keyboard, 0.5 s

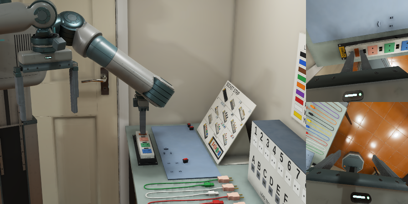R -276 369 1098, 0 100 0, -87 0 -49, 128. L -45 740 1930, 0 100 0, 11 0 -99, 25. Base. Camera 803, 0 30 96, 100 -1 0

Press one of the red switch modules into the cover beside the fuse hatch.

R> s1 L> d64 r7 s79 e22
